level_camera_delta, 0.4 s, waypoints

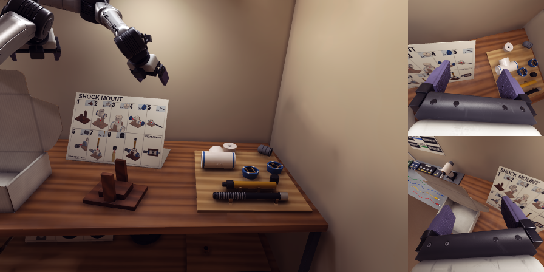R -494 80 746, -50 53 68, 81 0 59, 94. L -182 162 904, 25 71 66, 94 0 -35, 94. Base. Camera 539, 2 39 92, 100 -6 0

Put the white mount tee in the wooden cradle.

R500500500500500500500 L500500500 B511500486
